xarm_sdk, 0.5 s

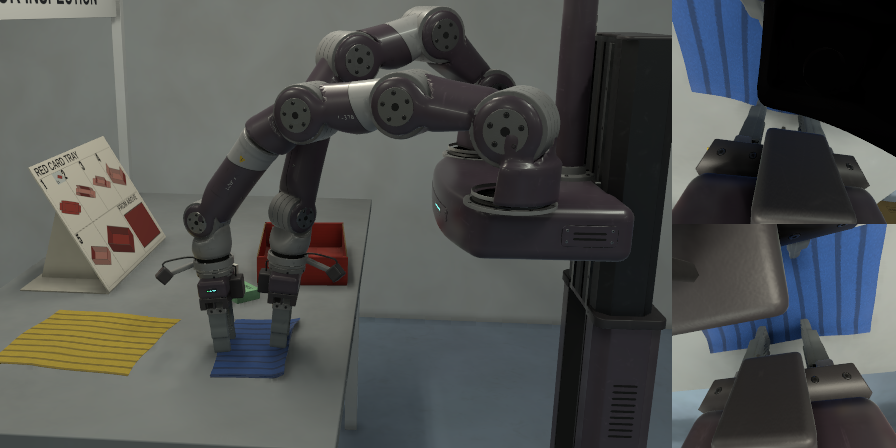R 413 -17 25, 10 0 -99, 2 -100 1, 46. L 512 -13 15, -11 -1 -99, -2 100 0, 46. Base. Camera 256 1286 580, 5 -96 -26, -100 -5 1
right.set_servo_cartesian([413.4, -17.2, 25.0, 179.7, -5.8, 1.0])
right.set_gripper_position(417)
left.set_servo_cartesian([511.6, -13.3, 14.6, -179.8, -6.1, -178.6])
left.set_gripper_position(418)
base.move(0.0, 0.0, 0.0)

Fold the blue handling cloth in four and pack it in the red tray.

right.set_servo_cartesian([400.0, -17.1, 14.6, 179.7, -6.0, 0.9])
left.set_servo_cartesian([510.5, -13.0, 12.8, -179.8, -5.9, -178.6])
base.move(0.1, -0.2, 0.0)
